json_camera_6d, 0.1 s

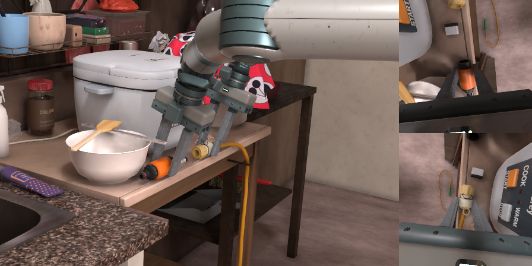R 20 36 1471, -36 92 18, -80 -40 45, 33. L -78 71 1319, -31 86 41, 80 47 -37, 38. Camera 457, 5 -96 -27
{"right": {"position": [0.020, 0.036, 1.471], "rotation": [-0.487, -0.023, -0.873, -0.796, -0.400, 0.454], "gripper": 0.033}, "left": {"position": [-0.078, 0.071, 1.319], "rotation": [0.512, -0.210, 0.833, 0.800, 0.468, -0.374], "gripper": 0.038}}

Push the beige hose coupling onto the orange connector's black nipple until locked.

{"right": {"position": [0.019, 0.036, 1.470], "rotation": [-0.490, -0.024, -0.871, -0.794, -0.401, 0.458], "gripper": 0.000}, "left": {"position": [-0.078, 0.071, 1.319], "rotation": [0.512, -0.209, 0.833, 0.800, 0.468, -0.375], "gripper": 0.028}}
